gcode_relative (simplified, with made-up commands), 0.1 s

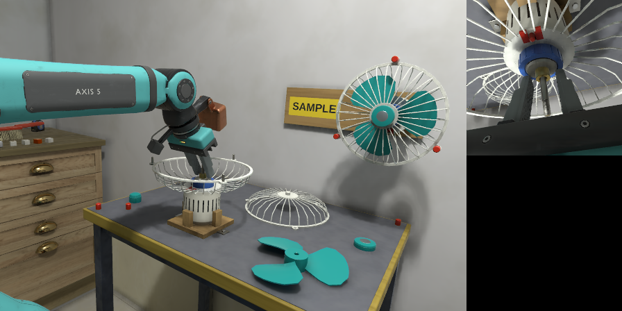R 358 -1 990, 51 0 -86, 0 100 0, 31. Camera -216 -491 1185, 80 56 -20, 58 -81 6

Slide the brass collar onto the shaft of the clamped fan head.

G91 G1 X-1.0 Y-0.4 Z1.2
